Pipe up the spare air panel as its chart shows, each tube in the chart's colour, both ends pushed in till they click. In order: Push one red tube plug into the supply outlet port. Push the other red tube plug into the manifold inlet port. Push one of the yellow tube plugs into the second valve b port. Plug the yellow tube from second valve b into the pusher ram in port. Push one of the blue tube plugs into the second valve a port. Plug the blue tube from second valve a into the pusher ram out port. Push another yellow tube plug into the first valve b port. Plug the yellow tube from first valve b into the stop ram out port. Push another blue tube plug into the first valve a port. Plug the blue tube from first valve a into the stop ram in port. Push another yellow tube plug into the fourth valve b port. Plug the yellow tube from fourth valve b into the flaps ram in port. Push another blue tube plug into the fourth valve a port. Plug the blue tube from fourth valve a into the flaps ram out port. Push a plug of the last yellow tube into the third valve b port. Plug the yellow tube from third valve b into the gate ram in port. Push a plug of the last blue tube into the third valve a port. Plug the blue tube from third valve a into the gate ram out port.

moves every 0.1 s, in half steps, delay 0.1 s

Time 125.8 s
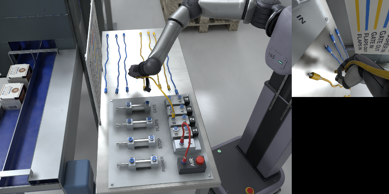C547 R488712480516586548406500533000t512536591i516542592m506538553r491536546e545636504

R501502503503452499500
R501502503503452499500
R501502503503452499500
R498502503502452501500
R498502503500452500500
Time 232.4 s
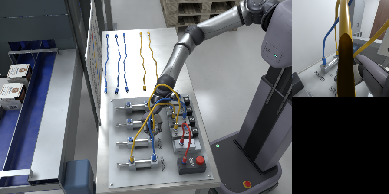C547 R505706393525567430407498465000t514534590i516541591m505538553r491536547e550667498

hold
hold
hold
hold
R504502498501500498500
R503500499507500492500
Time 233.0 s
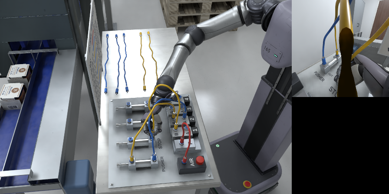C547 R505706393525567430407497465000t514534590i516541591m505538552r491536547e550667498

R501500498511498485500
R499498497515498478500
R496498495517498475500t503513492i503489491
R496500495518498473500t502510494i502491493e492484466
R497500494517498475500
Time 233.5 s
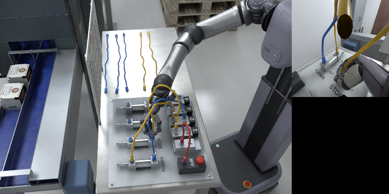C547 R505706393533569436407511464000t514534590i516541591m505538552r491536547e548663494

R499502495513498482500
R500504496
R502508497t502512493i502489492
R502508497t502513492i502488491
Rt503515491i503487490
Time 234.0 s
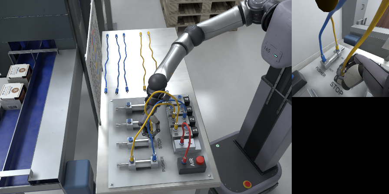C547 R504707393541570441409523464000t514534590i517541591m505538552r491536547e548663490

hold
R502504501
hold
hold
hold
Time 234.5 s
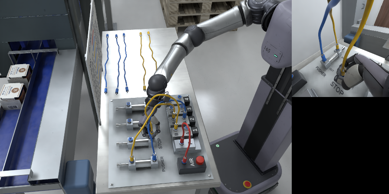C547 R505707393541570441409523464000t514534590i516541591m505538552r491536547e548663490

R500502500
hold
hold
hold
hold
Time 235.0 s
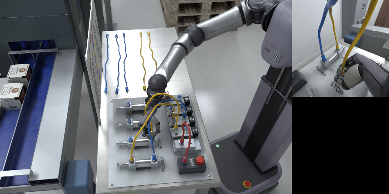C547 R505707393541570441409523464000t514534590i516541591m505538552r491536547e548663490

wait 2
Rt503514491
Rt502510493i502492493m500500502r501500502
Rt501500498i500503498m500500504r501498505
Rt500492501i498512500m500498507r500499505
Rt500490502i498513501m500499506r500499505
Rt500492501i498512501m500499506r500499505
Ri499507500m500500505
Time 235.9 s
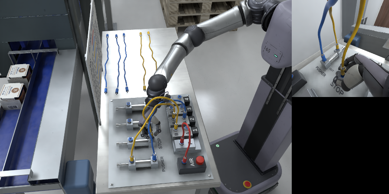C547 R504707393541570441409523464005t514526591i515553592m505536558r492534553e548663490

Rm500500505
Ri500499500m500501505
Rm500501505
hold
Ri500498500
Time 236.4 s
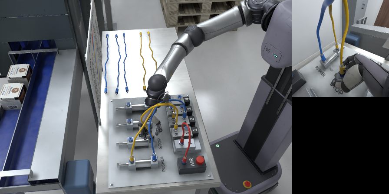C547 R504708393541570441409523465010t515524591i514556592m505537565r492533556e548663490

hold
hold
Ri501497499
Rm499500500
R502496501497500501500
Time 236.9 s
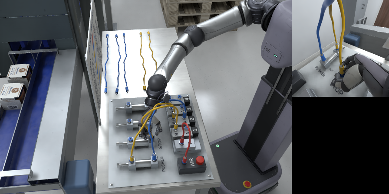C547 R504707393540570441409523464009t515524591i515555592m505537565r492533556e548663490

R498492503491498504500m500500499
R494486506484498507500i500498499
R496484507481498510500m500500499
R499486506482498511500m500500498
hold
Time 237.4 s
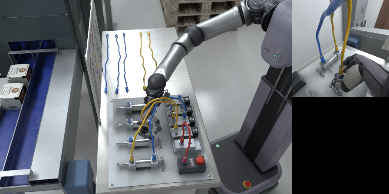C547 R503706394539566436409516462008t515524591i515553591m505537564r492533556e549664494

R502494501494500503500i500501500
R503496499
hold
hold
hold
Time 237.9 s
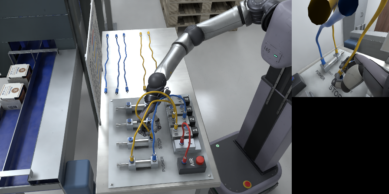C547 R503705394538564433409513461008t515524591i515554591m505537562r492533556e549665495

hold
hold
hold
hold
R503500499499500502500
R503496499491500504500
